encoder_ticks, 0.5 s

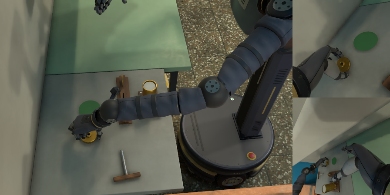R joints 38 34 -27 105 -117 58 -93, 600 -81 254, 7 96 -28, 91 -18 -38, 96, tips 15 -12 123, 21 106 124, 4 106 125, -13 107 122, -28 104 102. L joints 64 37 -71 45 85 -41 -19, 715 339 15, 0 0 -100, -94 34 0, 58, tips 15 -10 125, 24 -80 126, 6 -84 125, -10 -40 66, -21 -39 60. Torso joints 722. Camera 593 1014 1057, -8 -62 -78, -99 11 1
2475,2433,1739,3242,713,2707,987,96,15,-12,123,21,106,124,4,106,125,-13,107,122,-28,104,102,2772,2464,1236,2560,3017,1580,1826,58,15,-10,125,24,-80,126,6,-84,125,-10,-40,66,-21,-39,60,722

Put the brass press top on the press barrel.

2476,2433,1738,3241,712,2708,987,96,15,-12,123,21,106,124,4,106,125,-13,107,122,-28,104,102,2772,2461,1236,2554,3019,1576,1823,38,16,-30,123,23,-70,125,6,-70,123,-10,-40,63,-20,-39,57,722
